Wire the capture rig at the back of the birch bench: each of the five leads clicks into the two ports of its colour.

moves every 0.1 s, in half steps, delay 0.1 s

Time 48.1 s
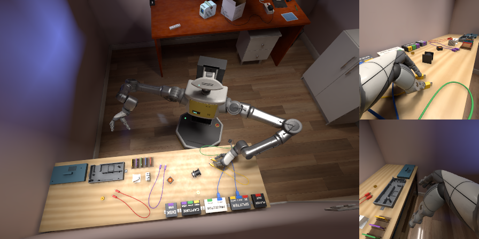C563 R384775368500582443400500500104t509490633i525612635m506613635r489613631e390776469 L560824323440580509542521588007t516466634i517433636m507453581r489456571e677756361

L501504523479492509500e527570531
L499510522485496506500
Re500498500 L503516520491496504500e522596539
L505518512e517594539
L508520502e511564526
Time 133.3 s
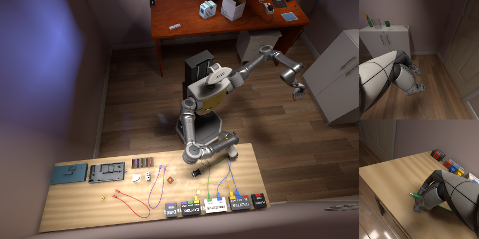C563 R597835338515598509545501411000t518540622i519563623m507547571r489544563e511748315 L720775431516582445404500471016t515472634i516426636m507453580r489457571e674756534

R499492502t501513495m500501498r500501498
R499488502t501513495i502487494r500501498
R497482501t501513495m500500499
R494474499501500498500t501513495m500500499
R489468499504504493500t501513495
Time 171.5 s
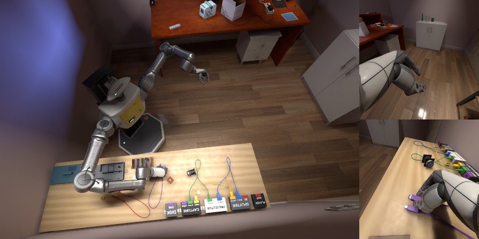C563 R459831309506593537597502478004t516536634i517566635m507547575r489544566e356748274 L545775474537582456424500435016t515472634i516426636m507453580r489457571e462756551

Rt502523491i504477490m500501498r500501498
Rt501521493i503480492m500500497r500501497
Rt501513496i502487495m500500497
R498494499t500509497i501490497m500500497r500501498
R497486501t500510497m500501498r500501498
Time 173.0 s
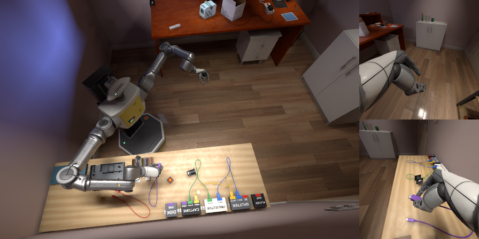C563 R455789305517586549594501466004t516537634i517564635m507549568r489547560e337739279 L545775474537582456424500435016t515472634i516426636m507453580r489457571e461756551

R493370496522516489500t502524491i504477490
R496370500522518489500t502524491
R500370504523518487500t502523491
R502370508524518486500t502523491
R503372511522518485500t501523491e496476511
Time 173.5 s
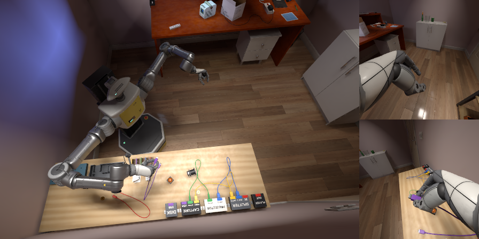C563 R455753305533572561587501451003t516537634i517564635m507549568r489547560e330734283 L545775474537582456424500435016t515472634i516426636m507453580r489457571e462756551

R503372511520520484500t501523491
R502370513520518484500t501523491
R502370513519518486500t501523491
R504370514512518491500t501523491
R506366515503518495500t501523491e533446518
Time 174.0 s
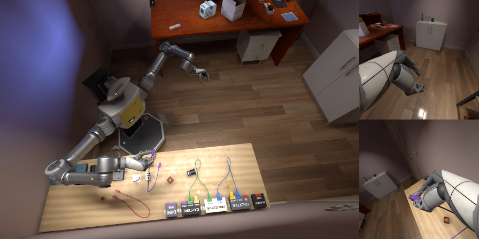C563 R457718308553554566578501437003t516537634i517564635m507549568r489547560e331727285 L545775474537582456424500435016t515472634i516426636m507453580r489457571e462756551

R505364516499518497500t501523491e541436525
R505364516498518499500t501523491e545432530
R506366515500516500500t501523491e551430535
R506368515500514500500t501523491e555430542
R505382512498512499500t501523491e552438542
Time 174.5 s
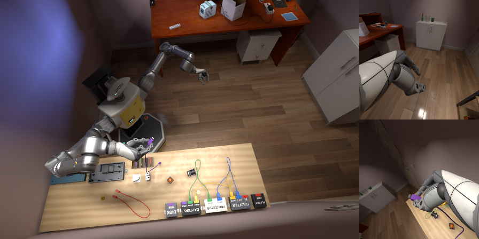C563 R459682311563551558567501426003t516537634i517564635m507549568r489547560e342711292 L545775474537582456424500435016t515472634i516426636m507453580r489457571e462756551

R505398512498510499500t501523491e546446541
R502424508499508497500t501523491
R500446504499506497500t501523491
R499466502t501523491
R497480501t501523491
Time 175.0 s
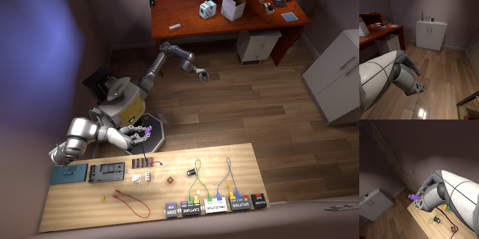C563 R461658314568551552561500421003t516537634i517564635m507549568r489547560e353698302 L545775474537582456424500435016t515472634i516426636m507453580r489457571e462756550

R497490501t501523491
Rt501520493i504480492
Rt500512496i502487495
R496500498t499509497i500490496
Rt499509497
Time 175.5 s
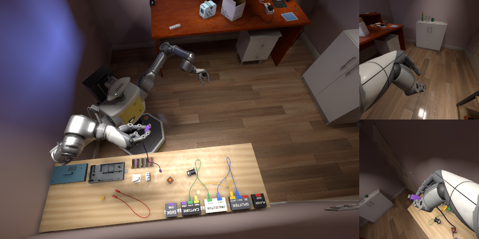C563 R461655314569551552560500420004t516537634i519565635m507549568r489547560e354696303 L545775474537582456424500435016t515472634i516426636m507453580r489457571e462756551

Rt499510497i501490497
Rt500510497
Rt500510497
Rt500510498
Rt500510497
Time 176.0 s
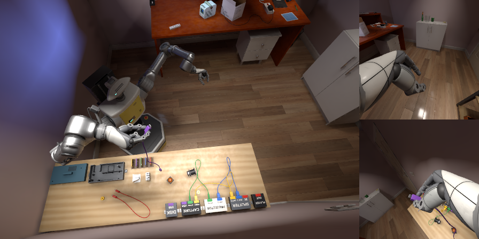C563 R461655314569551552560500420004t516536634i517565635m507549568r489547560e354696303 L545775474537582456424500435016t515472634i516426636m507453580r489457571e462756551

Rt500510497
Rt500511497
Rt500510497
Rt500510497
Rt500510497
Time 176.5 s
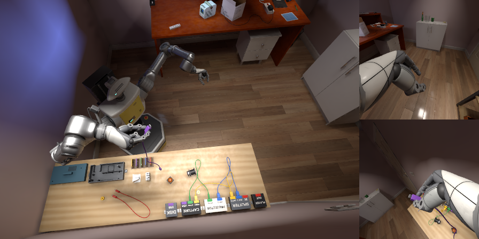C563 R461655314569551552560500420004t516536634i517565635m507549568r489547560e354696303 L545775474537582456424500435016t515472634i516426636m507453580r489457571e462756551

Rt499510497
Rt499510497
Rt499510497
Rt499510497
Rt499510497
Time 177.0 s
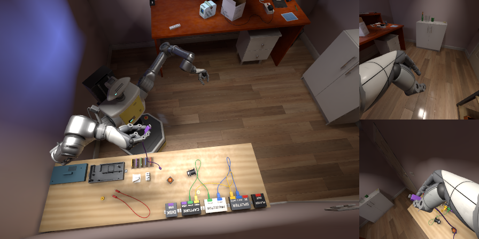C563 R461655314569551552560500420004t516536634i517565635m507549568r489547560e354696303 L545775474537582456424500435016t515472634i516426636m507453580r489457571e462756551

Rt499510497
Rt499510497
Rt499510497
Rt499510497
Rt499510497
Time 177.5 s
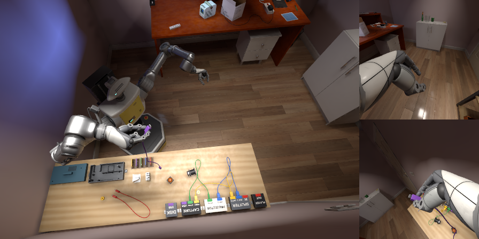C563 R461655314569551552560500420004t516536634i517565635m507549568r489547560e354696303 L545775474537582456424500435016t515472634i516426636m507453580r489457571e462756551

Rt499510497
Rt499510497
Rt499510497
Rt499510497
Rt499510497
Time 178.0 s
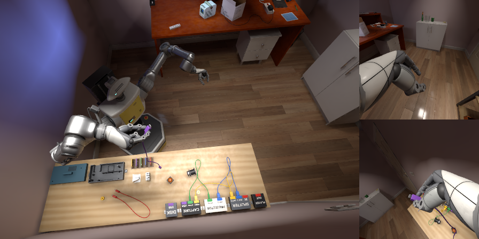C563 R461655314569551552560500420004t516536634i517565635m507549568r489547560e354696303 L545775474537582456424500435016t515472634i516426636m507453580r489457571e462756551

Rt499510497
Rt499510497
Rt499510497
Rt499510497i502489496
Rt499510497
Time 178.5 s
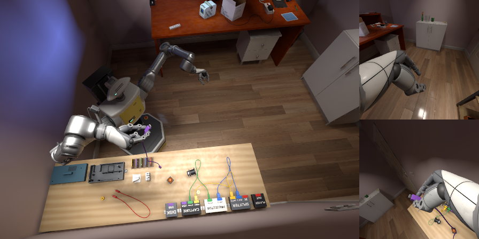C563 R461655314569551552560500420004t516536634i517565635m507549568r489547560e354696303 L545775474537582456424500435016t515472634i516426636m507453580r489457571e462756551

Rt499510497
Rt499511497
Rt499511497 B500501499
Rt499511497 B501501499
Rt499511497 B501502498
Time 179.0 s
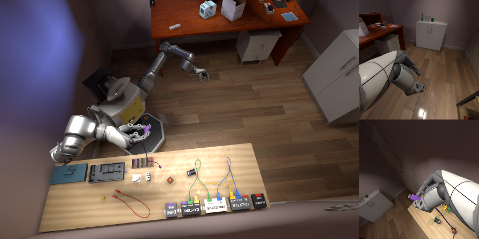C563 R461655314569551552560500420005t516536634i517564634m507549568r489547560e354696303 L545775474537582456424500435016t515472634i516426636m507453580r489457571e462756551

Rt499511497 B501502498
Rt499511497 B501503497
Rt499511497 B502503497
Rt499511497 B502503496
Rt499511497 B502504496
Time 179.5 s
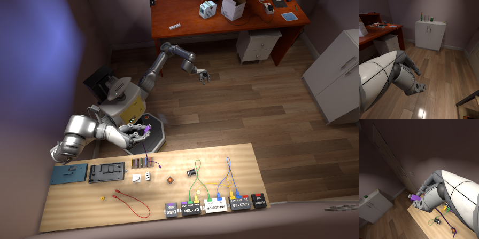C563 R461655314569551551560500420005t516536634i517564634m507549568r489547560e354696304 L546775473537582456424500435016t515472634i516426636m507453580r489457571e464756550

Rt499511497i501491497 B502505496
Rt499511497 B503505495
Rt499511497 B503505495
Rt499511497 B503505494
Rt499511497 B503506494
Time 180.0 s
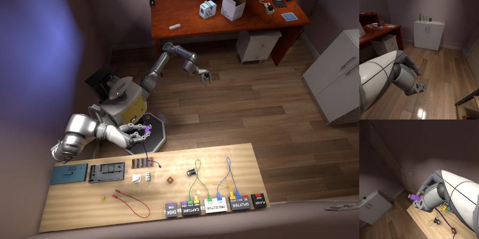C563 R462655314570551550558500419005t516536634i517564634m507549568r489547560e355696306 L550775472536582455423500437016t515472634i516426636m507453580r489457571e469756550

Rt499511497 B504506493
Rt499511497i502490497 B504507493
Rt499511497 B504507493
Rt499511497 B504508493
Rt498511497 B504508492
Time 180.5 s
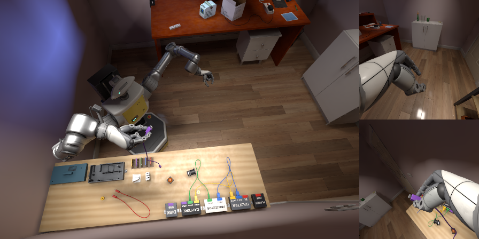C563 R463655313571551548556500417005t516536634i518564635m507549568r489547560e355696308 L555775469535582455421500439016t515472634i516426636m507453580r489457571e475756549

Rt499511497 B504508491
Rt499511497 B505508491
Rt499511497 B505509491
Rt499511497 B505510490
Rt499511497 B505510490
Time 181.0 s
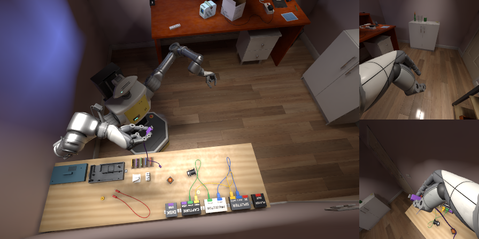C563 R463655312573551546554500416005t516536634i518564635m507549568r489547560e356696311 L560775465533582453419500441016t515472634i516426636m507453580r489457571e484756548

Rt499511497 B506510490
Rt499511497 B506510489
Rt499511497 B506511488
Rt499511497 B506511488
Rt499511497 B506511489
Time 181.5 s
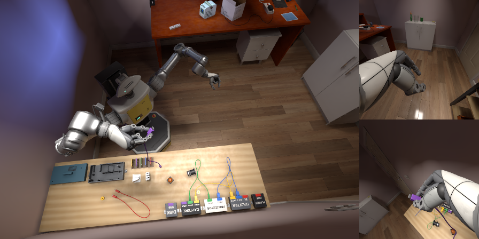C563 R464655312574551543550500414004t516536634i518564635m507549568r489547560e357696314 L567775461532582452417500444016t515472634i516426636m507453580r489457571e494756546

Rt499511497 B506512488
Rt499511497 B507512488
Rt499511497 B507512487
Rt499511497 B507512487
Rt499511497 B507513487
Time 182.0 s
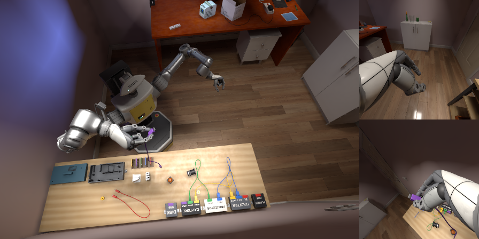C563 R465655311576551540547500412004t516536634i518564635m507549568r489547560e358696318 L574775455530582451415500448016t515472634i516426636m507453580r489457571e506756544

Rt499511497 B507513487
Rt499511497 B507513486
Rt499511497 B507514486
Rt499511497 B508514486
Rt499511497 B508514485
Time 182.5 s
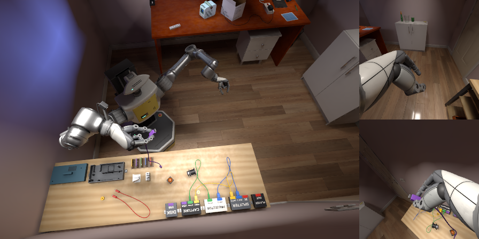C563 R466655310578551536542500409004t516536635i518564635m507549568r489547560e360696323 L583775448527582449412500453016t515472634i516426636m507453580r489457571e519756541

Rt499511497 B508514485
Rt499511497 B508514485
Rt499511497 B508514485
Rt499511497 B508515485
Rt499511497 B508515485
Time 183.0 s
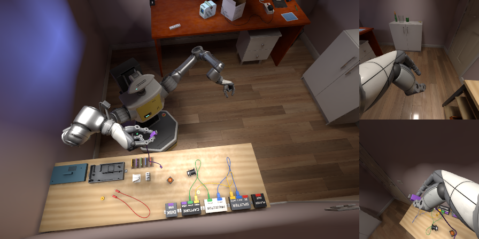C563 R467655308580551531536500407004t516536635i518564635m507549568r489547560e362696327 L592775440524582448409500458016t515472634i516426636m507453580r489457571e533756536

Rt499511497 B508515485
Rt499511497 B508515484
Rt499511497 B509515484
Rt499511496i501490497 B509515484
Rt499511496 B508516484
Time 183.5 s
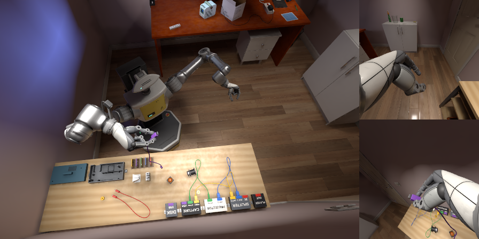C563 R468655307582551526531500405004t516536635i518564635m507549568r489547560e364696332 L600775431521582447407500463016t515472634i516426636m507453580r489457571e547756530

Rt499511497 B508516484
Rt499510497 B509516484
Rt499510497 B509515484
Rt499510497 B509515484
Rt499510497 B509516484
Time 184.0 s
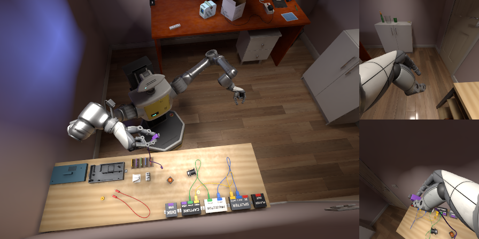C563 R470655306583551522526500403004t516536634i517565635m507549568r489547560e367696337 L608775422518582446405500468016t515472634i516426636m507453580r489457571e561756524

Rt499510497 B509516483
Rt499510497 B508516483
Rt499510497 B508516484
Rt499510497 B509516484
Rt499510497 B509515484
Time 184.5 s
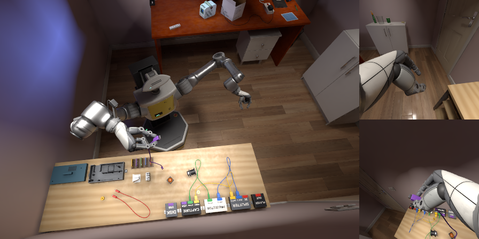C563 R471655304584551516519500402004t516536634i517565635m507549568r489547560e370696342 L617775411514582445403500475016t515472634i516426636m507453580r489457571e576756516

Rt499510497 B509515484
Rt499510497 B509516484
Rt499510497 B509516483
Rt499510497 B508516483
Rt499510497 B508515484
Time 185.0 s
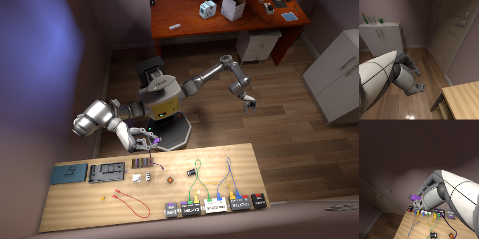C563 R472655302585551511513500401004t516536634i517565635m507549568r489547560e373696346 L624775400511582444402500481016t515472634i516426636m507453580r489457571e589756508

Rt499510497 B508515485
Rt499510497 B509515484
Rt499510497 B509515484
Rt499510497 B508515484
Rt499510497 B508515485
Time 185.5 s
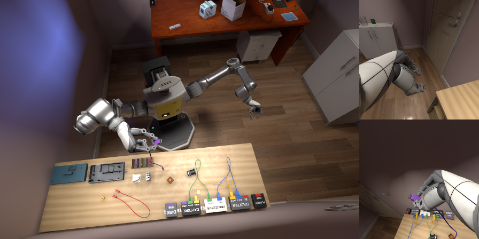C563 R472655301586551506508500400004t516536634i517565635m507549568r489547560e377696350 L629775390508582443401500486016t515472634i516426636m507453580r489457571e602756498

Rt499510497 B508515485
Rt499510497 B508515485
Rt499510497 B508514485
Rt499510497 B508514485
Rt499510497 B508514486
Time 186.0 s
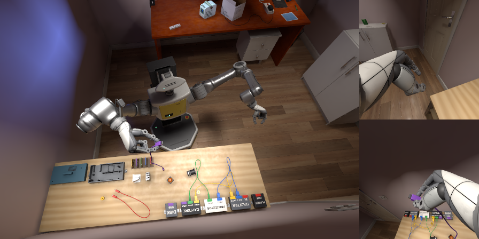C563 R473655299586551501501500400004t516536634i517565635m507549568r489547560e381696354 L636775378504582443400500493016t515472634i516426636m507453580r489457571e614756489

Rt499510497 B508514486
Rt499510497 B507513486
Rt499510497 B507513486
Rt499510497 B507513486
Rt499510497 B507513487
